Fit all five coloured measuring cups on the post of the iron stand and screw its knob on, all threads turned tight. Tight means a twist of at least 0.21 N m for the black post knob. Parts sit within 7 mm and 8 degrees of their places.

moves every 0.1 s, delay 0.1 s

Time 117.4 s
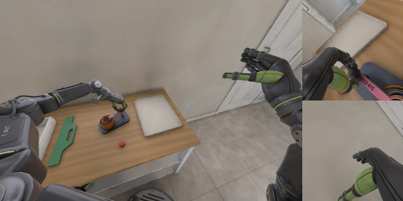C542 R566533327435502576570466562096t515488623i521606624m504606625r487607622l472604602e605610254 L446633373501600501400501509023t516472624i524434625m506433625r490457556l478458551e399567308

L502497501500529499500t499485495i499508498
L502497500500511499500m500507498
Lt498484495
Lt499483495i499509498
L502497500500499500500t499487497i499506499m500506498
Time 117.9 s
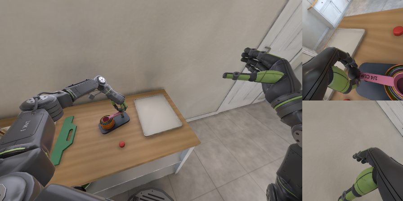C542 R566533327435502576570466562096t515488623i521606624m504606625r487607622l472604602e605610254 L446633373502600500404502527023t515472624i524434625m506433625r490457556l478458551e406569313

L502497501500498500500t500496499i500502499m500502499
L502497501500497500500t501501500i500498500m500499500
L502497500500495500500t500503500i500496500m500497500
L502498500500488500500t500506500i499495500m500495500
L501499499500471500500t499506500i499494500m500495500r500501502l500500503e475492483
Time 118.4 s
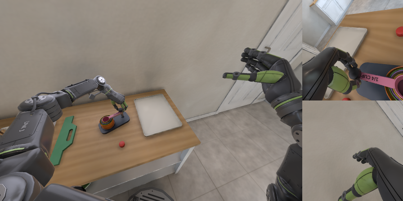C542 R566533327435502576570466562096t515488623i521606624m504606625r487607622l472604602e605610253 L446632373501600500401501512033t515477624i524429625m506429625r490457556l478458551e403569311

L500499498500456501500t499505500i500497500r500502506l501502505
L500498497500453500500t500502500r500502504l501503505
L500498497500456500500r500502506l501502505e478480481
L500499498500461500500r500501505l500500503e487473489
L501498499500468500500l500500502
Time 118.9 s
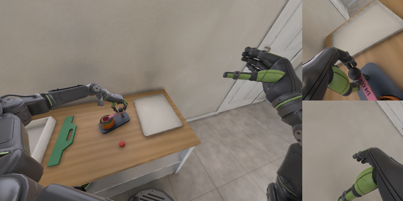C542 R566533327434502576570466562096t515488623i521606624m504606625r487607622l472604602e605610254 L446632373500600501421501438038t515480624i524427625m506427625r490460564l479460558e390559300

L501498499500473500500l500500502
Re500501501 L500500499500474500500r500500501e500485500
L500499499500474500500
L501498499500473500500
L501498499500473501500
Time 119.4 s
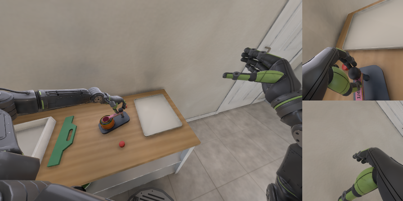C542 R566533327435502576570466562096t515488623i521606624m504606625r487607622l472604602e605610254 L446632373500600501454501411038t515480624i524427625m506427625r490460566l479461560e389553299

L500498500501473501500
L500499500501469500500
L500499499500459500500e514502515
L501498500500451501500
L501498500500448501500
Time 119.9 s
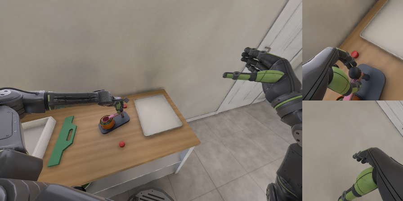C542 R566532327435502576570466562096t515488623i521606624m504606625r487607622l472604602e605610254 L446632373499600501520501402038t515480624i524427625m506427625r490460566l479461560e395554305

L501499499500447501500e537503530
L500499499500446501500
L500498500500446501500
L500499499499446501500e542509523
L501499499499446501500
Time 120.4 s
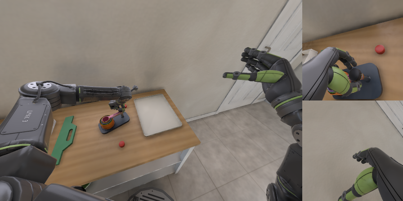C542 R566533327435502576570466562096t515488623i521606624m504606625r487607622l472604602e605610254 L446632373499600500596501472038t515480624i524427625m506427625r490460566l479461560e414558319

L501499499500446501500
L500500499500446500500e536514512
L500499499500446500500
L501498499500453500500
L500499498500474500500
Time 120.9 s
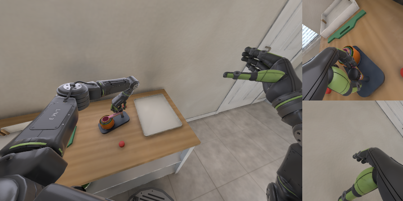C542 R566532327435502576571466562096t515488623i521606624m504606625r487607622l472604602e605610254 L446632373499600499583501556038t515480624i524427625m506427625r490460566l479461560e432565324

L499499499500492500500
hold
hold
Lt500495500i500505500m500505500
hold
Lt500495500i500505500
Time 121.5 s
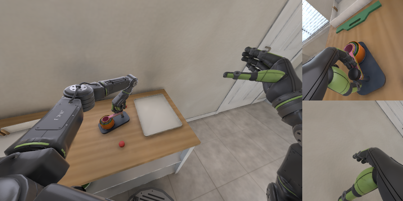C542 R566532327435502576570466562096t515488623i521606624m504606625r487607622l472604602e605610254 L446632373499600498579501561034t515478624i524429625m506429625r490460566l479461560e433566325

Lt500496500i500505500m500505500
Lt500496500
Lt500499500i500501500m500501500
Lt500491498i499503499m500503499r500500499l500500499
Lt501484495i499507498m500506497r500500497l501500497
L500499499500502500500t501481494i499508497m500508496
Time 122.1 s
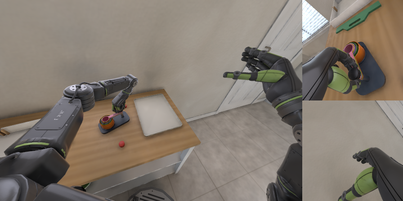C542 R566532327435502576570466562096t515488623i521606624m504606625r487607622l472604602e605610254 L446632373499600499579501561024t515473624i524435625m506433625r490460565l479461559e433566325

L499498498500510500500t501481494i499510497m500510496r500500497
L499498498500521500500r500500497l501500498
L499498498501536500500l500500498e481487497
L499498498501547500500r500500497l500500498
L499498498500551500500t501481494r500500497l500500498
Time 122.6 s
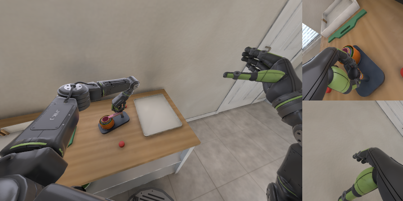C542 R566533326434502576570466562096t515488623i521606624m504606625r487607622l472604602e604610253 L446632373499600500597501525022t516472624i524436625m507434625r490460561l479461555e424561323

L499498498500552500500
L499498498500552499500r500499498l500499498e466487486
L499499498500553499500
L499499498500553500500
L499498498500552500500t499481495r499499499l500499499e462494474
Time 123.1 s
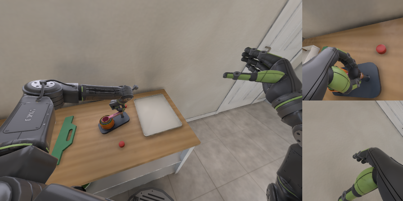C542 R566533327434502576570466562096t515488623i521606624m504606625r487607622l472604602e605610254 L447632373499600501575501434022t517472624i524436625m507434624r491459558l479460552e405556314

L499498499500552499500
L499499499500552499500
L499499498500551499500t498483495i498508498m499508498r500499499l500499499e473496474
L499499498500548499500t497485495m499507498e484490482
L499499499500538499500t497487496r500499499
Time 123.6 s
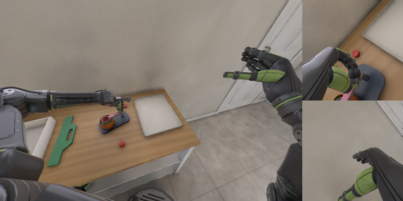C542 R566533327434502576570466562096t515488623i521606624m504606625r487607622l472604602e605611254 L447633372499600501490501401022t517471624i524434625m506433625r490458556l478458551e391553301

L499499499500528499500t498488496i499508498r500499499
L499499499500524499500t499489497
L499499499500524500500
L499499500500524500500t500488496i499507498
Re500500499 L499498500500524499500e499515500
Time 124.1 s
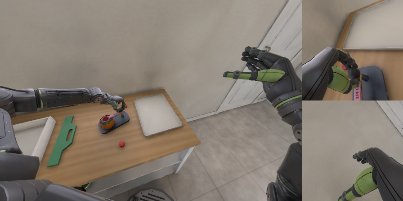C542 R566532327435502576570466562096t515488623i521606624m504606625r487607622l472604602e605610254 L447632372500600501438501422023t515472624i524435625m506433625r490457556l478458551e389551299

Re499500499 L500498500500525499500e499522500
L500498500500525499500t500485496i499508498e503522503
L500498500500529500500t500482495i499509498m500509497e507523506
L500497500501537500500t500481495e514527513
L500498500501544499500
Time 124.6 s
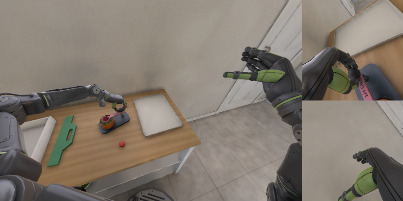C542 R566532327435502576570466562096t515488623i521606624m504606625r487607622l472604602e605610254 L446632373501600501406501465022t515472624i524436625m506434625r490457556l478458551e392564302

L500498501500549499500t500483495
L501497501500547500500t500485496i499507498m500508497
L501497500501529500500t499488497i499506498m500507498
L501497500501511500500t498489497m500506498
Lt498489497i499505498m500505498
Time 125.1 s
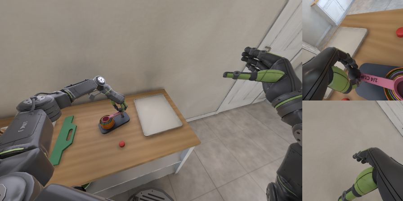C542 R566532327435502576570466562096t515488623i521606624m504606625r487607622l472604602e605610254 L446632372502600500403502525023t516472624i524435625m506434625r490457556l478458551e405569312

Lt498490497
Lt499493498i499503499m500504498
L501497500500498501500t500498500i500501500m500501500
L501497500500497501500t500501500i500499500m500499500
L501497500500495500500t500503500i500497500m500497500
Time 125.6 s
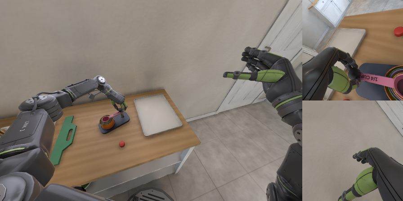C542 R566532327435502576570466562096t515488623i521606624m504606625r487607622l472604602e605610254 L446632372501600500403501524025t516474625i524435625m506433625r490457556l478458551e405569312

L501498499500489500500t500505500i500494500m500495500r500500501
L500499498500471501500t499506500i499492500m500494500r500501502l500500503
L500500498500456501500t499505500i500494500m500496500r500502506l501502505e465489472
L500499497500453500500t499502500i500498500r500501504l501503506
L500499497500456500500r500501506l500501503e477479479
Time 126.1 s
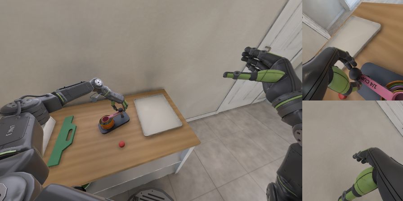C542 R566532327434502575570466562096t515488623i521606624m504606625r487607622l472604602e605610254 L446632373501600500405501468039t515481625i524426625m506427625r490459560l479460555e393565302

L500499498500462501500r500501505l500500502e487474489
L501499499500468500500t500499500l500500502
L501499499500472500500
Re499500500 L500499498500474500500r500500501e499486499
L500498498500474500500l501500501
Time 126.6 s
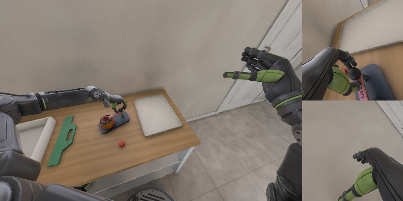C542 R566533327434502576570466562096t515488623i521606624m504606625r487607622l472604602e605610254 L446632373500600501439501421038t515480625i524427625m506427625r490460565l478460558e388555298

L501498499500473500500
L501499499500471501500
L501499500501471501500l500501501
L500499501501465501500
L500499500500456500500e517503518
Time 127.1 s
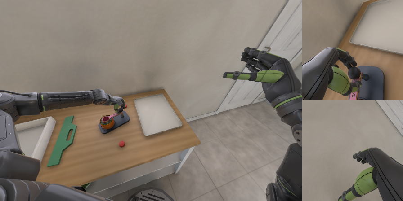C542 R566533327435502576570466562096t515488623i521606624m504606625r487607622l472604602e605610254 L446632373499600501481501402038t515480625i524427625m506427625r490460566l479461559e390556301

L501498500500450500500
L500498500500448501500
L500499500500447501500e537503530
L500499499500446501500
L500498499500446501500
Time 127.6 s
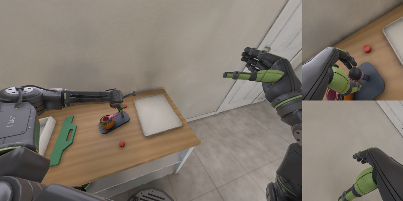C542 R566533327435502576570466562096t515488623i521606624m504606625r487607622l472604602e605610254 L446632373499600501567501426038t515480625i524427625m506427625r490460566l479461560e406558314

L501499499499446501500e543510523
L501499499499446501500
L501499499499446501500
L500499499499447500500
L500499499500447500500e535511509
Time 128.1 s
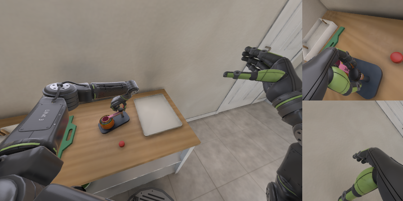C542 R566532327435502576571466562096t515488623i521606624m504606625r487607622l472604602e605610254 L446631373499600499598502517038t515480625i524427625m506427625r490460566l479461560e426564323

L500499499500459500500
L500498499500480500500
hold
hold
L499499499
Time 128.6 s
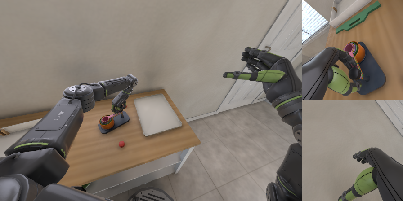C542 R566532327435502576570466562096t515488623i521606624m504606625r487607622l472604602e604610254 L446632372500600498580501561038t515480625i524427625m506427625r490460566l479461560e433566324

hold
hold
hold
L499499499
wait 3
Lt500495500i500505500m500505500
hold
Lt500495500i500505500m500505500
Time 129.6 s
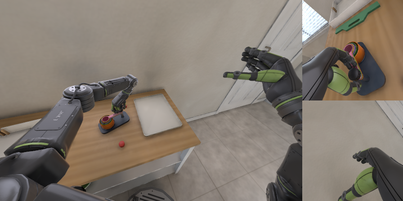C542 R566532327435502576570466562096t515488623i521606624m504606625r487607622l472604602e605610254 L446632373500600498580501560033t515477625i524429626m506429625r490460566l479461560e433566324

Lt500495500i500505500m500505500
Lt500499500i499501500m500501500
L500499499t500494498i499503499m500502499r500500499l500500499
Lt501486496i499505498m500505497r500500497l501500497
Lt502480494i499508497m500509496
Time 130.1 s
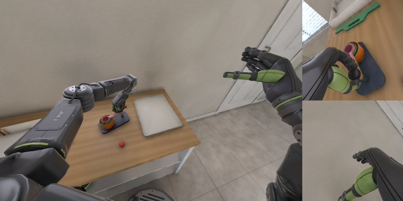C542 R566532327435502576570466562096t515488623i521606624m504606625r487607622l472604602e605610254 L446632373500600498580501560024t515473624i523434625m506433625r490460565l479461559e433566324

L500498499500504500500t501485496i499506498m500507497r500500497l501499497
L500498498500512500500t501488497i499505499m500506498r500500497l501500497
L499498498501525500500r500500497
L499498499501540500500r500500497l500500498
L499498498500549500500t499488497r500500497l500500498e472487493
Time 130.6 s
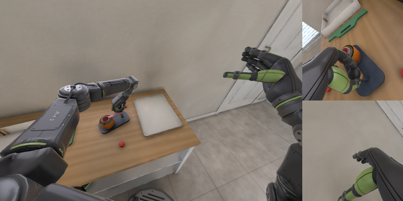C542 R566532326434502576570466562096t515488623i521606624m504606625r487607622l472604602e604610254 L446632373499600499596501528023t516472624i523435625m507433624r491460560l479461555e426564323

L499499498500551500500t499487496m499506498l500499498
L499499498500552499500t499485496i499507498m499507498r500499498l500499498
L499499498500552499500t499482495i499508498m500508498e463488483
L499499498500552500500l500499499
L499499498500552500500m500508497r499499499l500499499
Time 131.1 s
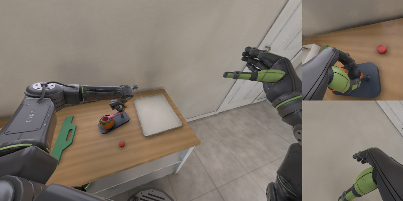C542 R566532327434502576570466562096t515488623i521606624m504606625r487607622l472604602e605610254 L447632373498600500577501437023t517472624i523435625m506434625r491460557l479460552e408558315

L499499498500552499500e463494474
L499499498500552499500
L499499498500551499500t498483495r500498499l500499499
Re501500500 L499499498500550499500e476495476
L499499498500545499500
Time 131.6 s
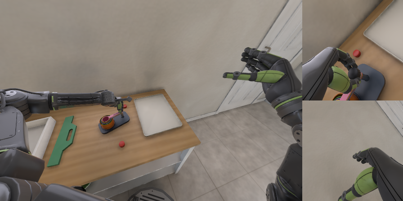C542 R566533327434502575570466562096t515488623i521606624m504606625r487607622l472604602e605610254 L447632372499600501493501400022t516471624i523434625m506433625r490458556l478458551e391556301

L499499499500536499500e494491492
L499499499499528499500t498485496
L499499499499525499500
L499499499500524499500
L499499500500524499500e500509501
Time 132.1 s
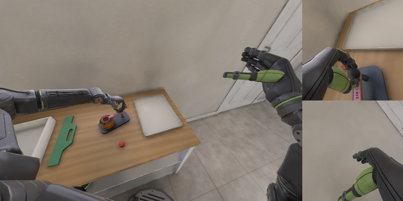C542 R566533327435502576570466562096t515488623i521606624m504606625r487607622l472604602e605610254 L447632372500600501441501420023t515471624i523435625m506433625r490457556l478458551e389553299

L499499500500524499500e500516502
Re501501501 L500499500500525499500e502520502
L500498500500526500500t500486495i500507498m500508497e506522506
L500498500500534500500e512525511
L500498500501542499500t499491497i500504499m500505498
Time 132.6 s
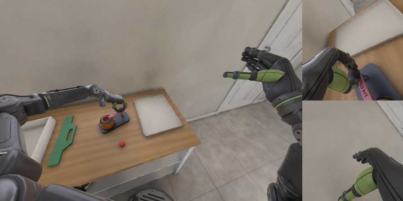C542 R566533327435502576570466562096t515488623i521606624m504606625r487607622l472604602e605610254 L446633372501600500406501465023t515472624i524435625m506433625r490457556l478458551e391564301

L500498500501547499500t499489497i499504499m500506498
L500498501501550500500t500485496i499506498m500508497
L501498500501537500500t500483495i499507498m500509497
L502497500501516500500t500483495i499508498
hold
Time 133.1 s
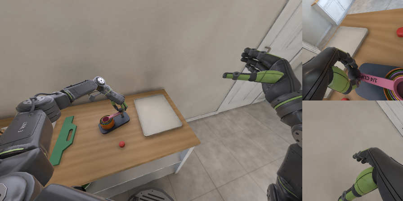C542 R566533327435502576570466562096t515488623i521606624m504606625r487607622l472604602e605610253 L446633372502600500403502523022t516472624i524436625m506434625r490457556l478458551e404569311

Lt499482495
Lt499484495i499506498m500508497
Lt500493498i499503499m500504499
L501498500500499501500t500501500i500499500m500499500
L501498500500496500500t500502500i500497500m500497500
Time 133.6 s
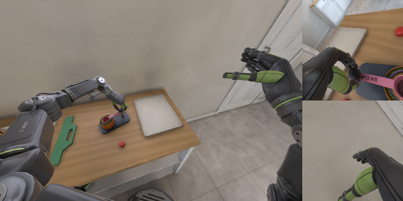C542 R566533327435502576570466562096t515488623i521606624m504606625r487607622l472604602e605610254 L446633372502600500403502523024t516473624i524435625m507433625r490457556l478458551e405569312

L501498499500492500500t500504500i500495500m500495500
L500498499500479501500t499505500i500493500m500494500r500502502l500501501
L500499499500461501500t499505500m500496500r500502506l501502505e469490477
L500499498500454501500t499503500r500500505l500502504
L500499497500457500500r500501503l501502504
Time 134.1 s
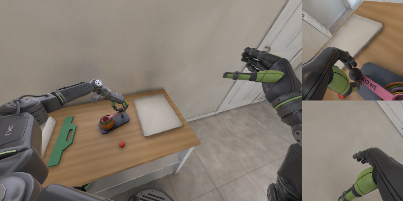C542 R566532327434502576570466562096t515488623i521606624m504606625r487607622l472604602e605610254 L447632373500600500406501466038t515480624i524427625m507427625r490459561l478460555e394565303

L500498498500461500500r500500502l500501504e482486482
L500499499500466500500r500500502
L501499499500470500500i499500500r500500502
L501499498500471500500r500500502l501500502
L501498498500471500500r500500502e499490500
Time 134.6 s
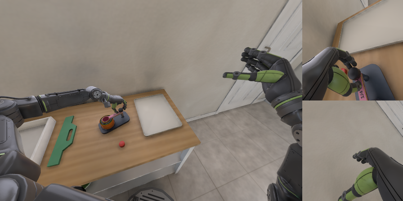C542 R566533327435502576570466562096t515488623i521606624m504606625r487607622l472604602e605610254 L446632372500600501441501419038t515480624i523427625m507427625r490459564l479461559e387560297

L501499499500471501500r500500502
L501499500500470501500
L500499500500469500500r500501501
L500498500501464500500
L500498500501457501500
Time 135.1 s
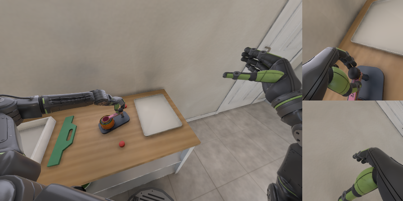C542 R566533327435502576570466562096t515488623i521606624m504606625r487607622l472604602e605610254 L446632372500600501489501401038t515480624i523427625m507427625r490460566l479461560e389560299

L501498500500452501500e523504524
L501499500500449500500
L500499500500447501500
L500499499499447501500e540508529
L501499499499447501500
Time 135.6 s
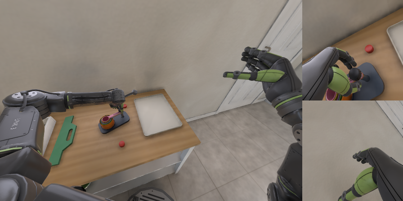C542 R566533327435502576570466562096t515488623i521606624m504606625r487607622l472604602e605610254 L446632373499600501579501439038t515480624i523427625m507427625r490460566l479461560e405563313

L501499499500446501500
L500500499499446501500e541510519
L500499499499447500500
L501498499500447500500e539506514
L500499498499447501500e539500512
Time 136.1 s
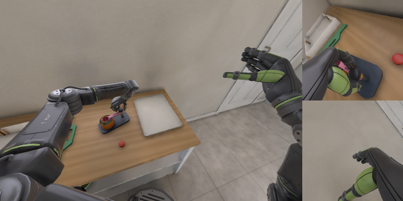C542 R566533327435502576571466562096t515488623i521606624m504606625r487607622l472604602e605610254 L446632373499600499597501524038t515480624i523427625m507427625r490460566l479461560e425568322

L500498499500458501500e531497509
L500498500501478500500
hold
L499499499500500500500
hold
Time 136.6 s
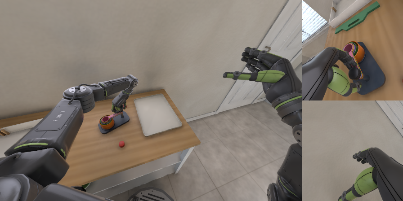C542 R566533327435502576570466562096t515488623i521606624m504606625r487607622l472604602e605610254 L446632373499600499580501560038t515480624i523427625m507427625r490460566l479461560e433567324

hold
Lt500491500i500504500m500504500
hold
Lt500496500i500504500m500504500
Lt500497500i500504500m500504500
Lt500502500i500504500m500504500
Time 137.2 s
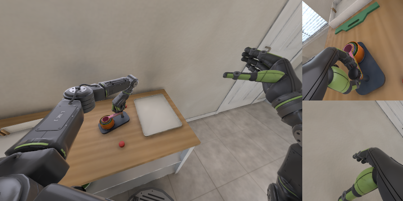C542 R566533327435502576570466562096t515488623i521606624m504606625r487607622l472604602e605610254 L446632373499600499580502559027t515474624i523432625m507431625r490460566l479461560e433567324

Li500504500m500499500
Lt501494498i500501499m499502499
Lt501486497i499505499m499505498r500500497l500500498
Lt501485496i499505498m500506498
Lt501490498i499505499r500500497l501500497
L500499498500504500500t501489497i499506498m500506498r500500497l501499497
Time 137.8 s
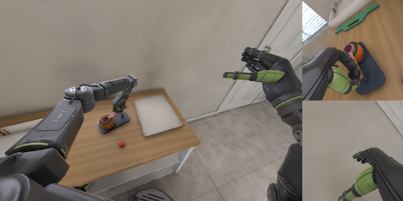C542 R566533327435502576570466562096t515488623i521606624m504606625r487607622l472604602e605610254 L446632373499600499580502559024t515472624i523433625m507432625r490460563l479461557e433567324

L499499498500511500500r500500497
L499499498500523500500t500488497i499507498m499507498r500500497l500500498
L499499498500538499500t499487497r500500497l500500498e478489496
L499499498500548499500l500500498
L499499498500551500500t499484496m500507498r500499498l500499498
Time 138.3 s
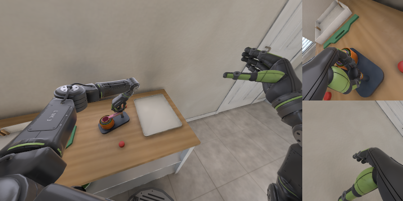C542 R566533327434502575570466562096t515488623i521606624m504606625r487607622l472604602e605610254 L446632373499600499599501510024t516472624i523434625m506433624r491460559l479460554e423564322

L499499498500552500500t499482495i500508498m500507498r499499498l500499498
L498499498500552499500e464488484
L498499498500552499500i499508498m500508497r499499499l500499499
L498499498500551499500l500499499
L498499498500551499500e463494474
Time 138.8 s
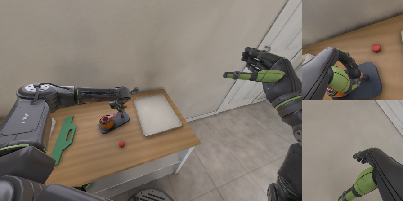C542 R566532327434502576570466562096t515488623i521606624m504606625r487607622l472604602e605610254 L447632373499600500558501418023t516472624i524434625m506433625r490459557l478459551e404558312

L498499499501552499500r500498499
L498500499501552499500
Re500501500 L498500499500550499500e476494476
L498500499500546499500t497483494
Re500501500 L499500499500537499500e493491492
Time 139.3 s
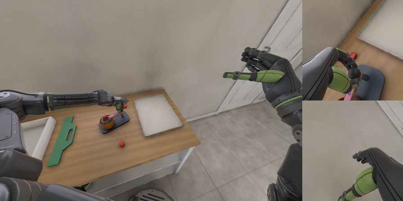C542 R566533327434502576570466562096t515488623i521606624m504606625r487607622l472604602e605610254 L447632373500600501471501404023t515471624i523434625m506432625r490457556l478458551e390555300

L499500499500528499500
L498499500500525500500
L498499500500525500500
L499499500500525500500e500508501
Re500501500 L499499501500525499500e501517501
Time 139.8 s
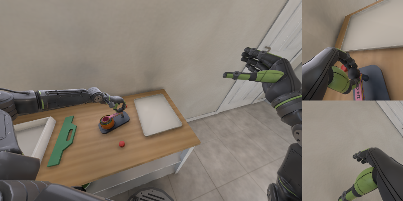C542 R566533327435502576570466562096t515488623i521606624m504606625r487607622l472604602e605610254 L446632373500600501431501428023t514471624i523434625m506432624r490457556l478458551e389554299

L499499501500525499500e503520503
L500499501500527500500e506523505
L500498501500535500500e513525512
L500498501500542499500
L500498501501547499500
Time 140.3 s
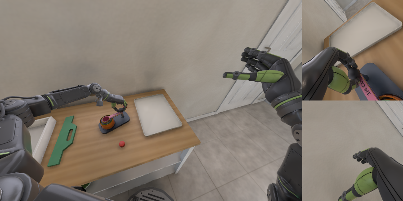C542 R566533327435502576570466562096t515488623i521606624m504606625r487607622l472604602e605610254 L446633373501600500402501482023t514472624i523434625m506433624r490457556l478458551e394566303

L501498501501549500500
L501498501500535500500
L502498501500515500500
hold
hold
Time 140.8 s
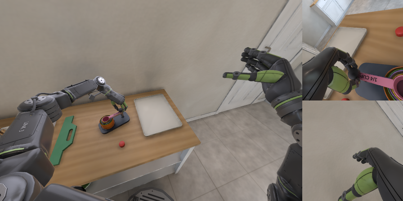C542 R566533327435502576570466562096t515488623i521606624m504606625r487607622l472604602e605610254 L446633372502600500403502523023t515472624i523435625m506433624r490457556l478458551e405569312

L501498500500499500500t499485496i499506499m500507498
L501498501500498500500t500494498i500503499m500503499
L502498501500495501500t500501500i500499500m500499500
L502498500500489501500t500503500i500497500m500497500
L501498500500473501500t499504500i500495500m500495500
